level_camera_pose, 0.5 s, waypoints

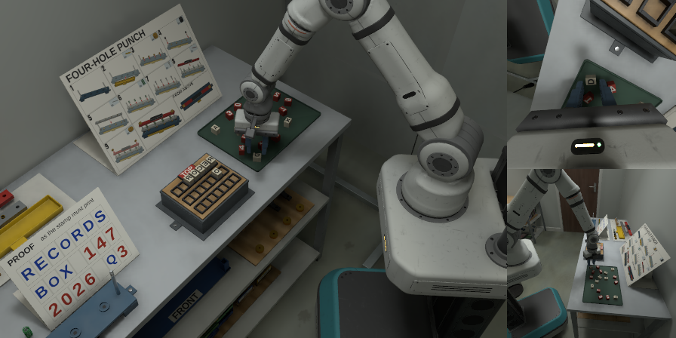R 18 1137 1068, 0 100 1, -99 0 11, 30. Base. Camera 1948, 1 75 66, 100 -1 0
R504784517500600501401500511030 B500500500

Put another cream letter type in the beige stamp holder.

R505791517500600501401500512030
